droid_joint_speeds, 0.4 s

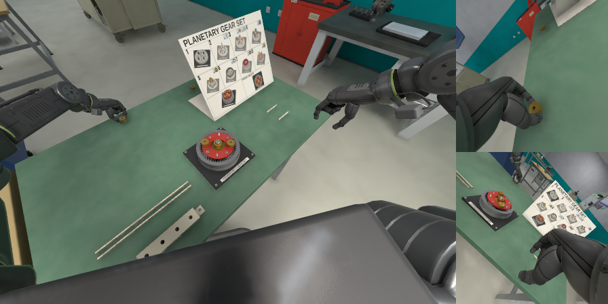R joints 125 106 -102 133 101 -74 -6, 352 -340 182, 1 0 -100, 82 58 1, 25, tips 12 13 105, 12 66 106, 5 36 62, -9 33 55, -18 33 50. L joints 87 42 -104 52 116 -42 -31, 679 322 16, 0 1 -100, -87 50 0, 10, tips 13 -24 104, 12 -57 105, 5 -37 56, -8 -34 50, -17 -33 45. Torso joints 644. Base. Head -13 57. Camera 121 -16 481, 53 -12 -84, -22 -98 0

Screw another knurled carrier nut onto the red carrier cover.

[-0.01, 0.01, -0.02, 0.01, -0.01, 0.02, -0.01, 0.69, 0.000, 0.000, 0.000, 0.000, 0.000, 0.000, 0.000, 0.000, 0.000, 0.000, 0.000, 0.000, 0.000, 0.000, 0.000, 0.14, 0.03, -0.10, 0.07, 0.04, -0.03, 0.05, 1.00, 0.000, 0.000, 0.000, 0.000, 0.000, 0.000, 0.000, 0.000, -0.004, -0.002, 0.000, -0.003, -0.001, -0.002, -0.003, 0.007, 0.000, 0.000, 0.000, 0.00, 0.00]
